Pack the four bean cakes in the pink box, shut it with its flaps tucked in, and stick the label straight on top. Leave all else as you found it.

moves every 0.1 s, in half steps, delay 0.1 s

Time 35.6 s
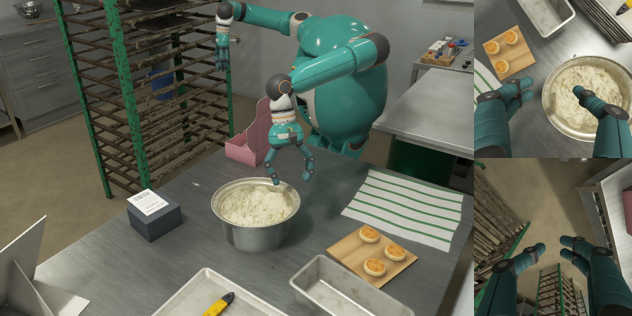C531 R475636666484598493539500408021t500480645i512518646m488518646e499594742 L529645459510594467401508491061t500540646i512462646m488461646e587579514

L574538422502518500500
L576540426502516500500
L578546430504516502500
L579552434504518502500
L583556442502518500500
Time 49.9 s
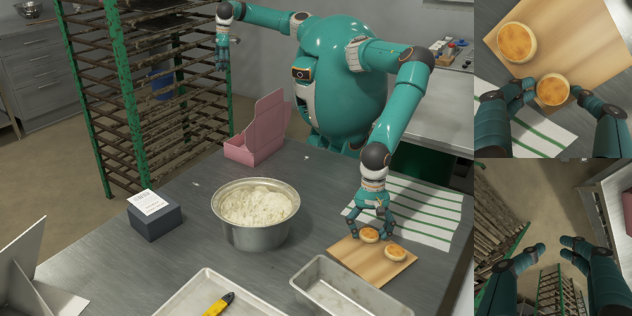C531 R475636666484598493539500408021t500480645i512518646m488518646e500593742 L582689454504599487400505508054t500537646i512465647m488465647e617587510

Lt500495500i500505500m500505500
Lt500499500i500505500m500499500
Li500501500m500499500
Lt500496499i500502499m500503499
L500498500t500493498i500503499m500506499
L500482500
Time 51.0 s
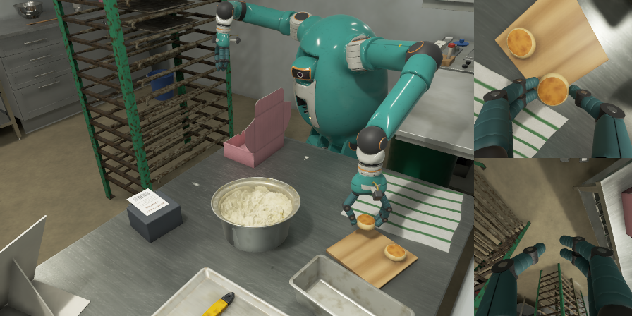C531 R475636666484598493539500408021t500480645i512518646m488518646e500593742 L577676457504599487400504506046t500533645i512471646m488469646e622585512

L418436544500490498500
L418438546500488500500
L417438548500488500500
L417438550500490500500
L415442554502490498500
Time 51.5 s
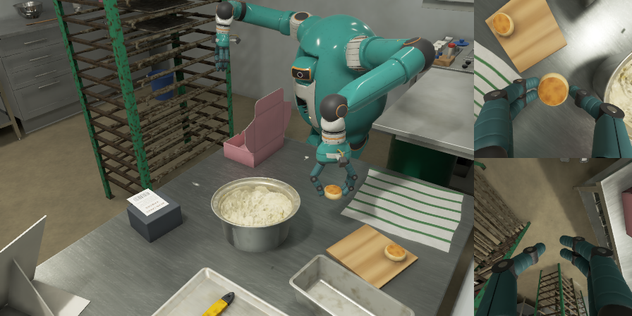C531 R475636666484598493539500408021t500480645i512518646m488518646e500593742 L555658469506599487400505496045t500532645i512471646m488469646e616582511

L417444556502488498500
L417446558500486500500
L417448560500486500500
L419454564500486498500
L419458566500486498500e427478516
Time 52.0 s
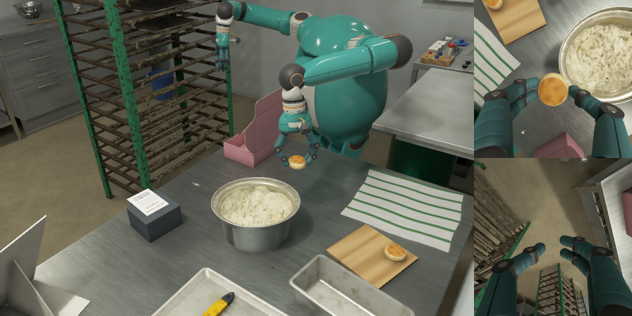C531 R475636666484598493539500408021t500480645i512518646m488518646e500593742 L532643485508599488402506483044t500532645i512471646m488469646e601579512

L418460570500486500500
L420464574500484500500
L422472580500484500500
L426478582500484498500
L429486586502482498500
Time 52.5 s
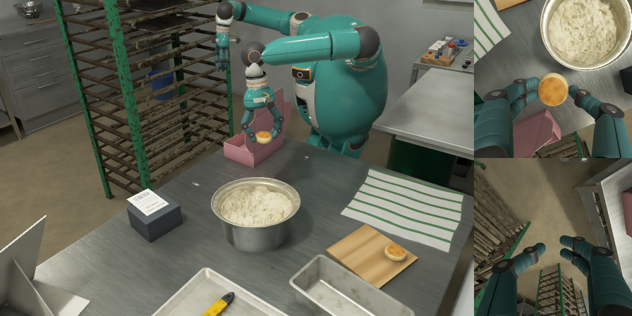C531 R475636666484598493539500408021t500480645i512518646m488518646e500593742 L510634505511599489405507469044t500532645i512472646m488470646e580574517

L431494591502480500500
L439504595500480500500e432492543
L445512597500480498500
L453522600500480498500t500495499i500503500m500505499
L465532600502478498500
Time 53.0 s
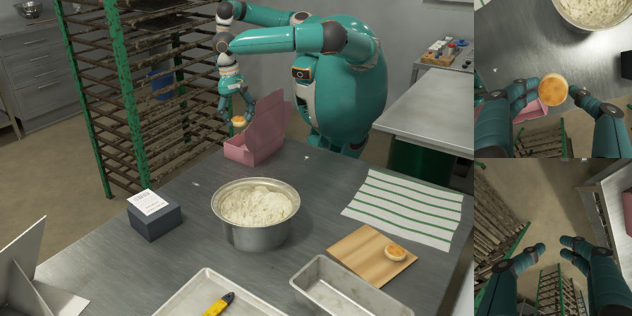C531 R475636666484598493539500408021t500480645i512518646m488518646e500593742 L493634532515599492413509452044t500532645i512472646m488470646e560573529

L475540601502478500500
L483546601502478500500i500503500
L495552598502478498500
L505558596502480498500e471510527
L515562593502480498500
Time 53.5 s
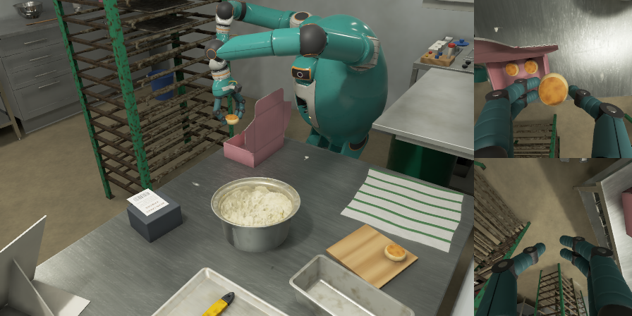C531 R475636666484598493539500408021t500480645i512518646m488518646e500593742 L488647559518598496425511435043t500532645i512472646m488470646e548576537

L525562591502478498500
L538560586504478498500
L546556580504478498500
L556550575504478498500
L561540567504480498500
